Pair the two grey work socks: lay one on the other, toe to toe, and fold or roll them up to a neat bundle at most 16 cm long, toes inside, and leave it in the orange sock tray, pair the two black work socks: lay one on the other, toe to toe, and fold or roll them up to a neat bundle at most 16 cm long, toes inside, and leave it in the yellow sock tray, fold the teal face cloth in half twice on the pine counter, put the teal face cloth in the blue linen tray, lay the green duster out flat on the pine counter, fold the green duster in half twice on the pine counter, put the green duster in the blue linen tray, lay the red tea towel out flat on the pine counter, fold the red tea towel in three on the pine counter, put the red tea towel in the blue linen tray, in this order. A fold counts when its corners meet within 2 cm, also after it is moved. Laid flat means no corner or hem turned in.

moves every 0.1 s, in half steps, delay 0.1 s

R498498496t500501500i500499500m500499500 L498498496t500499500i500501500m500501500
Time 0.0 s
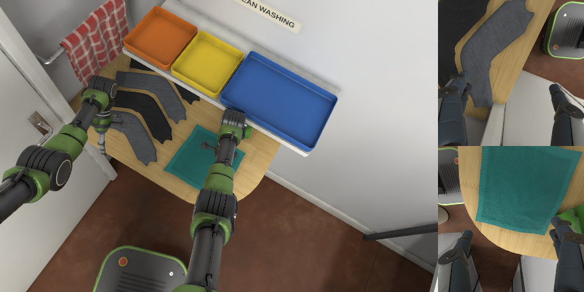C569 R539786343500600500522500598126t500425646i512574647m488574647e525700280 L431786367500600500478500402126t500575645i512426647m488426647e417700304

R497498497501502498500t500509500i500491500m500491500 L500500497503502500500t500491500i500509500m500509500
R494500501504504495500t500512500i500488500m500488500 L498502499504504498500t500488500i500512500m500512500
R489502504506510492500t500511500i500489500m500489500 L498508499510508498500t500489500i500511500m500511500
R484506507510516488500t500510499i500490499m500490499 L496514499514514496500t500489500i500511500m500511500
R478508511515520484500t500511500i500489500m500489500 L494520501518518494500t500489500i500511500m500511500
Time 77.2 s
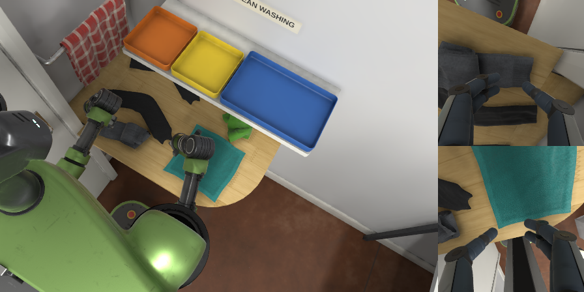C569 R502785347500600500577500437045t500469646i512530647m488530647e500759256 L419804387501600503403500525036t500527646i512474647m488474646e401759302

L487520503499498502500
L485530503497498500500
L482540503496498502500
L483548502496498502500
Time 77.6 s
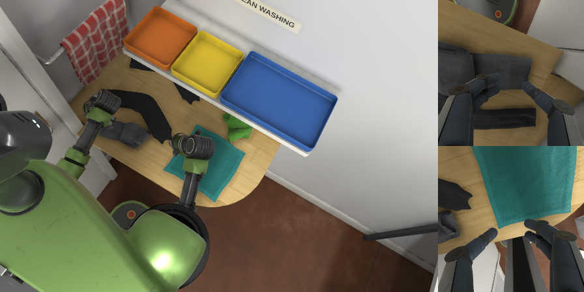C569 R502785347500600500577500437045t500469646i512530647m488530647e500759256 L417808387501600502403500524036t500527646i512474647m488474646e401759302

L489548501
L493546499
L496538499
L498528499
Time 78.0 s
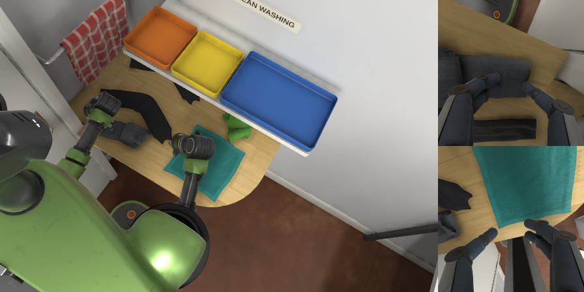C569 R502785347500600500577500437045t500469646i512530647m488530647e500759256 L415816388500600500403500523036t500527646i512474647m488474646e401759303

L498518499500500500500
hold
hold
hold
L501502498t500498500i500503500m500502500
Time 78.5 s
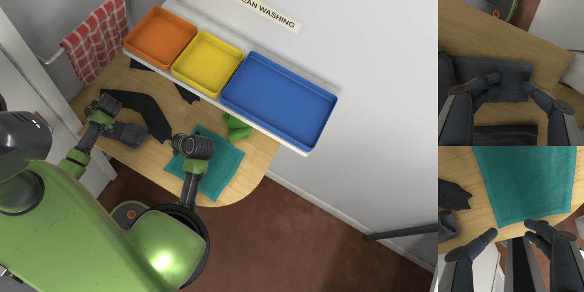C569 R502785347500600500577500437045t500469646i512530647m488530647e500759256 L415818388500600500403500523036t500527645i512474646m488474646e402759303

L503502497t500492498i500506499m500506499
L505502497t500481493i500515496m500514496
Lt500471487i500522492m500522492
L504502495t500474488i500522492m500521492
L503500497t500484493i500516495m500516495
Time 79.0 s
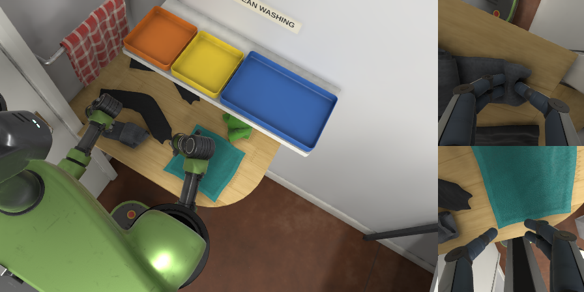C569 R502785347500600500577500437045t500469646i512530647m488530647e500759256 L416818388500600500403500523000t500505637i512490642m488490641e402759303

L505498497t500491498i500511498m500510498
Lt500492498i500510497
L505498497t500491497
L504500498t500488495i500512495m500512495
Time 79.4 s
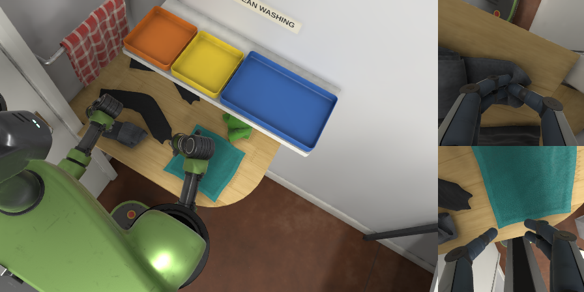C569 R502785347500600500577500437045t500469646i512530647m488530647e500759256 L416818387500600500403500523000t500504639i512492643m488492643e401759303

L505500497t500485492i500516493m500515493
L505500497t500484491i500517492m500517493
L505500497t500483491
Li500517492m500517492
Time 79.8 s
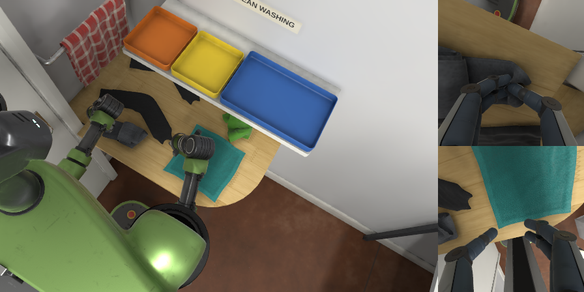C569 R502785347500600500577500437045t500469646i512530647m488530647e500759256 L417818387500600500403500523000t500504640i512492644m488492644e401759303

L504500498
Lt500483490i500518492m500518492
L501500498i500518491m500518491
Lt500482489
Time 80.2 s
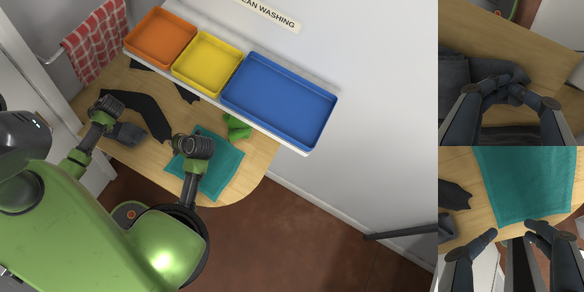C569 R502785347500600500577500437045t500469646i512530647m488530647e500759256 L418818387500600500403500523000t500504640i512492644m488492644e401759304

Li500518491
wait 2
L500494497
L500488497
L503480497
L504472495
L509464495
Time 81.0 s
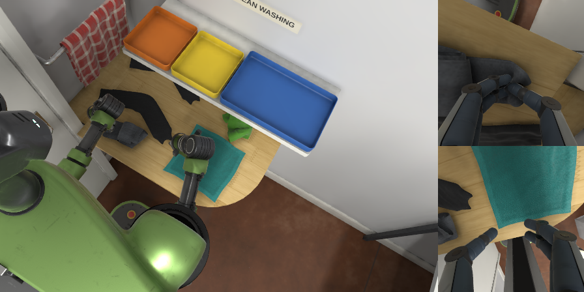C569 R502785347500600500577500437045t500469646i512530647m488530647e500759256 L418817387500600500403500523000t500504640i512492644m488492644e401759303

L513460493503502500500
L521458494503504500500
L525460492504504498500
L530462491504504498500
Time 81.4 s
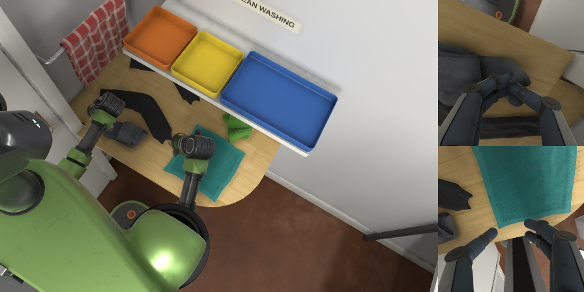C569 R502785347500600500577500437045t500469646i512530647m488530647e500759256 L420811386500600501403500524000t500504640i512492644m488492644e401759303

L533464491504504498500
L536466491504504498500
L537468489507504498500
L539472487508504496500
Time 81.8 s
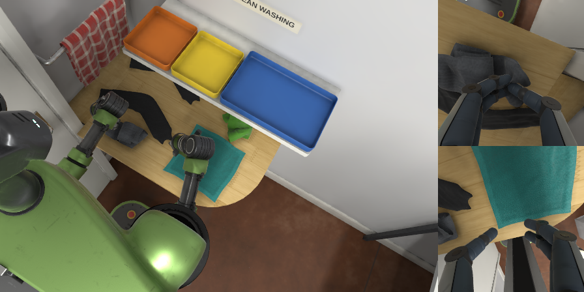C569 R502785347500600500577500437045t500469646i512530647m488530647e500759256 L425805385501600504404500526000t500504640i512492644m488492644e400759304

L541476487508506496500
L543482486508506496500
L544488487508504496500
L543496486
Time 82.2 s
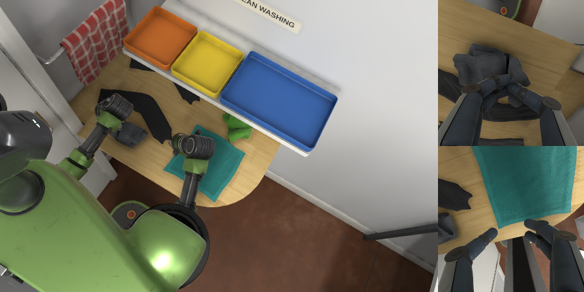C569 R502785347500600500577500437045t500469646i512530647m488530647e500759256 L431802384502600508404500529000t500504640i512492644m488492644e400759303

L541504487504500498500
L539510487
L534514489
L528516491501500498500
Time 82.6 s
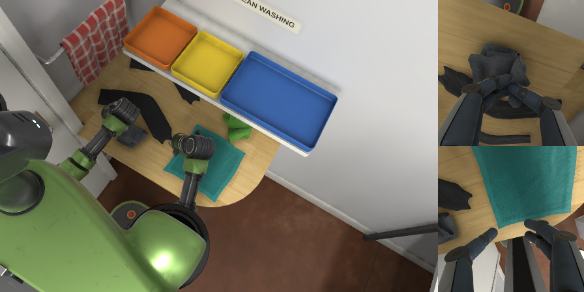C569 R502785347500600500577500437045t500469646i512530647m488530647e500759256 L438802382503599510404500529000t500504640i512492644m488492644e399759304

L521514494
L514508496
hold
hold
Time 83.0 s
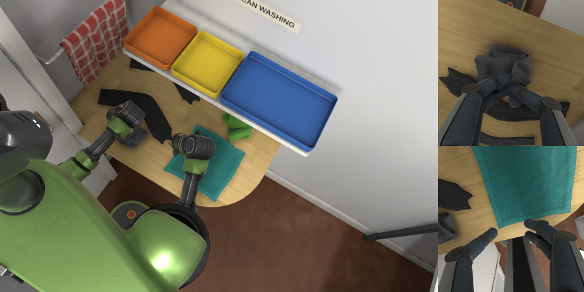C569 R502785347500600500577500437045t500469646i512530647m488530647e500759256 L442804381504599511404500529000t500504640i512492644m488492644e400759305

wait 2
L500500497
L501502498
L503504497
L505504497
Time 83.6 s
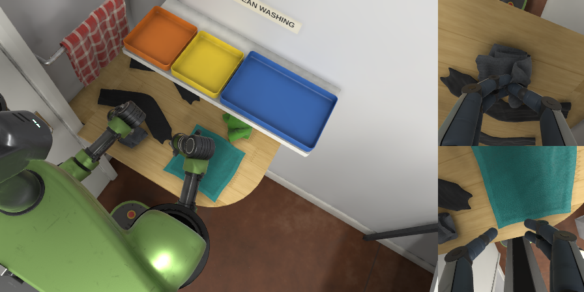C569 R502785347500600500577500437045t500469646i512530647m488530647e500759256 L442805381504599511404500529000t500504640i512492644m488492644e400759306

L505506497
L505506497
L505506497
L505506497
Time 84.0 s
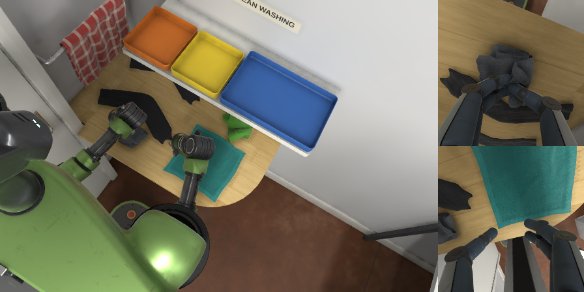C569 R502785347500600500577500437045t500469646i512530647m488530647e500759256 L443806381504599511404500529000t500504640i512492644m488492644e400759306

L505506497
L505504497t500482490
L508502496t500489494i500513494m500512494
L511500496t500503502i500500499m500500499
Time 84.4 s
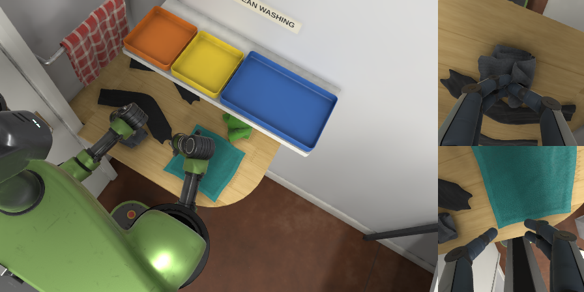C569 R502785347500600500577500437045t500469646i512530647m488530647e500759256 L444807381504599511404500529000t500504640i512492644m488492644e400759306

L512500494t500513505i500492502m500492502
L513498493t500515505i500491502m500491502
L515498491t500515504i500490502m500489502
L516498493t500507501i500494501m500494501
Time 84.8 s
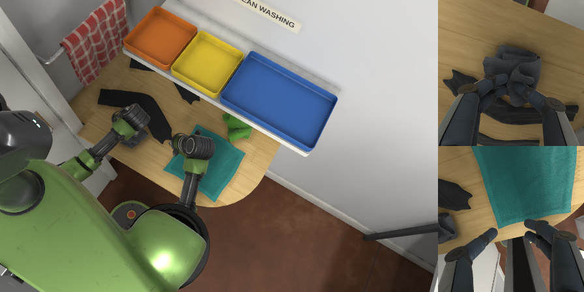C569 R502785347500600500577500437045t500469646i512530647m488530647e500759256 L446807380504599511404500529014t500516645i512485646m488485646e401759307

L516500493t500504500i500495500m500496500
L515500494t500503500i500496500m500496500
L515500494
L515498494t500504500i500496500m500496500
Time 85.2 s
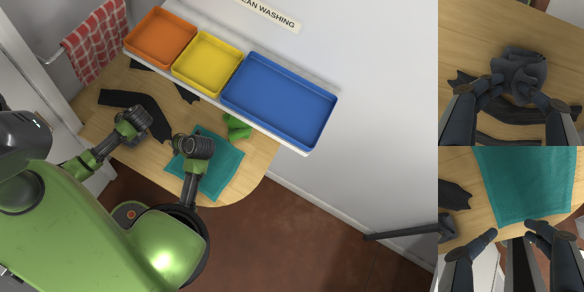C569 R502785347500600500577500437045t500469646i512530647m488530647e500759256 L449807379504599511404500529027t500523646i512479647m488478646e402759308

L515498494
L515498494t500504500i500496500m500496500
L516500493
L516500493t500503500i500496500m500496500
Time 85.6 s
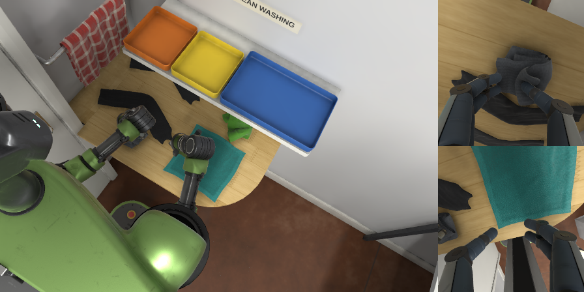C569 R502785347500600500577500437045t500469646i512530647m488530647e500759256 L451807378504599511404500529035t500527646i512475647m488475647e403759309

L516500493
L513498493
L509498495
hold
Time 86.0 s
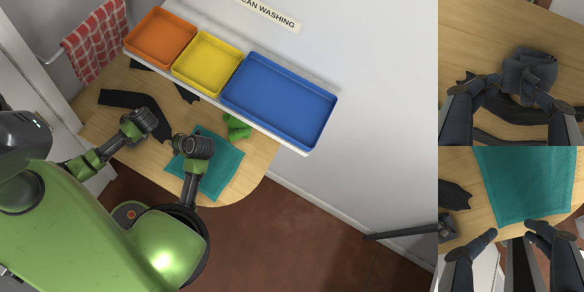C569 R502785347500600500577500437045t500469646i512530647m488530647e500759256 L454807378504599511404500529040t500529646i512472647m488472647e404759310

hold
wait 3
L501496498503502500500t500508500i500492500m500492500
L501492498t500517500i500484500m500484500
L500488497503504500500t500524500i500477500m500477500
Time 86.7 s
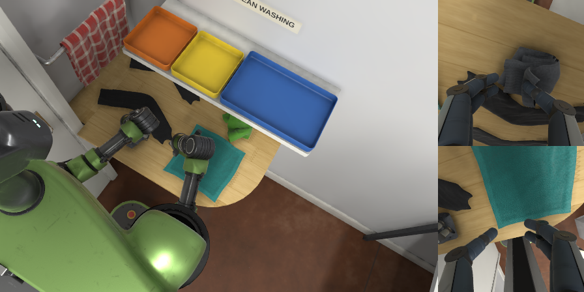C569 R502785347500600500577500437045t500469646i512530647m488530647e500759256 L454807377504599511405500530047t500533646i512468647m488468647e404759310

L500484497503506500500t500527500i500473500m500473500
L501480496503508500500t500525500i500472500m500474500
L501478496504508501500t500520500i500480500m500480500
L500478497504508501500t500513499i500486499m500487499
